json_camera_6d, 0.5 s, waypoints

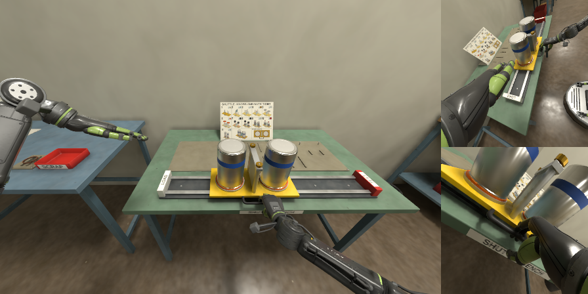R 194 275 670, -1 50 86, -1 -86 50, 28, tips 15 25 124, 23 68 125, 5 68 125, -10 40 66, -21 39 59. L -336 26 463, 15 91 40, -77 36 -53, 30, tips 55 -104 74, 27 -143 97, 4 -154 102, -18 -145 98, -40 -124 84. Base. Head 0 34. Camera 623, 0 -82 -57
{"right": {"position": [0.194, 0.275, 0.670], "rotation": [-1.000, 0.005, -0.013, -0.011, -0.864, 0.504], "gripper": 0.028, "thumb": [0.015, 0.025, 0.124], "index": [0.023, 0.068, 0.125], "middle": [0.005, 0.068, 0.125], "ring": [-0.010, 0.040, 0.066], "little": [-0.021, 0.039, 0.059]}, "left": {"position": [-0.336, 0.026, 0.463], "rotation": [0.622, 0.225, -0.749, -0.768, 0.358, -0.531], "gripper": 0.030, "thumb": [0.055, -0.104, 0.074], "index": [0.027, -0.143, 0.097], "middle": [0.004, -0.154, 0.102], "ring": [-0.018, -0.145, 0.098], "little": [-0.040, -0.124, 0.084]}, "base": [0.000, 0.000, 0.000], "head": [0.001, 0.600]}

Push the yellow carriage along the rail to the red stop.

{"right": {"position": [0.303, 0.274, 0.671], "rotation": [-1.000, -0.007, -0.001, 0.005, -0.864, 0.504], "gripper": 0.027, "thumb": [0.015, 0.025, 0.124], "index": [0.023, 0.068, 0.125], "middle": [0.005, 0.067, 0.125], "ring": [-0.010, 0.040, 0.066], "little": [-0.021, 0.039, 0.060]}, "left": {"position": [-0.335, 0.025, 0.463], "rotation": [0.623, 0.227, -0.749, -0.769, 0.357, -0.531], "gripper": 0.030, "thumb": [0.055, -0.104, 0.074], "index": [0.027, -0.142, 0.098], "middle": [0.004, -0.154, 0.102], "ring": [-0.018, -0.145, 0.098], "little": [-0.041, -0.124, 0.084]}, "base": [0.000, 0.000, -0.001], "head": [0.003, 0.600]}
